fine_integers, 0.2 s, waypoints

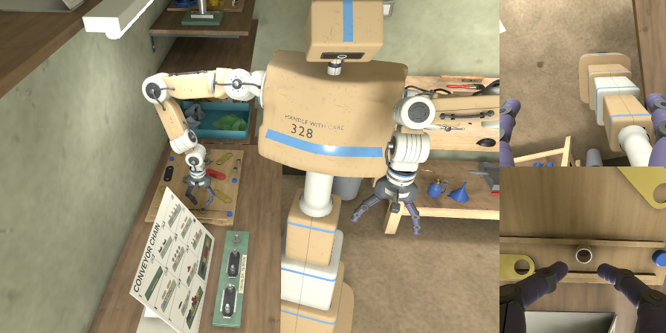R 73 -445 74, 0 0 -100, -22 98 0, 30, tips 0 -23 146, 0 23 146. L 357 200 444, 0 0 -100, 0 -100 0, 126, tips 0 75 146, 0 -74 147. Base. Camera 1092 77 1160, -74 -23 -63, -29 96 0
7315,-44543,7445,3449,-31192,2,2973,0,-2349,14601,0,2285,14643,35655,20027,44369,-31407,-3,36,12610,0,7457,14601,0,-7407,14654,0,0,0

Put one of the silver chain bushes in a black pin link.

7225,-44438,6359,3434,-31193,-4,3007,0,-2347,14606,0,2318,14651,35651,20029,44382,-31416,-2,17,12610,0,7457,14601,0,-7407,14654,0,3,1
